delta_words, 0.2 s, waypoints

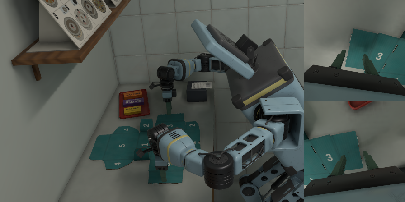R -21 1003 1701, -1 100 -9, 9 9 99, 52. L -64 1003 1188, 0 100 8, 8 -8 99, 52. Base. Camera 1862, -6 48 87, 99 11 0

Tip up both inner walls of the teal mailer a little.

R right 1 down 22 away 2 tipaway 0 L right 2 down 21 near 3 tipaway 0 B500500500
